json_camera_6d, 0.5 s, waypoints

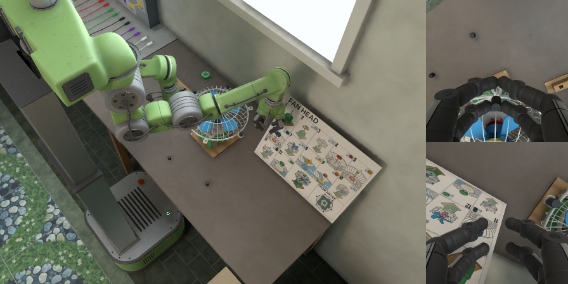R 204 -60 1377, 0 53 85, -95 -26 16, 20, tips 19 -18 146, 18 18 147, -18 19 147, -18 -18 147. L -138 -112 1423, 10 53 85, -20 -82 53, 0, tips 19 8 144, 18 -6 143, -18 -14 146, -18 12 146. Base. Camera 1350, 0 -54 -84
{"right": {"position": [0.204, -0.060, 1.377], "rotation": [-0.303, 0.809, -0.504, -0.953, -0.258, 0.159], "gripper": 0.020, "thumb": [0.019, -0.018, 0.146], "index": [0.018, 0.018, 0.147], "middle": [-0.018, 0.019, 0.147], "ring": [-0.018, -0.018, 0.147]}, "left": {"position": [-0.138, -0.112, 1.423], "rotation": [-0.975, 0.221, -0.025, -0.200, -0.821, 0.534], "gripper": 0.000, "thumb": [0.019, 0.008, 0.144], "index": [0.018, -0.006, 0.143], "middle": [-0.018, -0.014, 0.146], "ring": [-0.018, 0.012, 0.146]}, "base": [0.000, 0.000, 0.000]}

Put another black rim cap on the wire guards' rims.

{"right": {"position": [0.205, -0.060, 1.377], "rotation": [-0.303, 0.809, -0.504, -0.953, -0.258, 0.159], "gripper": 0.020, "thumb": [0.019, -0.018, 0.146], "index": [0.018, 0.018, 0.147], "middle": [-0.018, 0.018, 0.146], "ring": [-0.018, -0.018, 0.146]}, "left": {"position": [-0.138, -0.107, 1.432], "rotation": [-0.976, 0.212, -0.040, -0.200, -0.819, 0.538], "gripper": 0.000, "thumb": [0.019, 0.000, 0.140], "index": [0.018, 0.005, 0.138], "middle": [-0.018, 0.006, 0.138], "ring": [-0.018, -0.007, 0.137]}, "base": [0.000, 0.000, 0.000]}
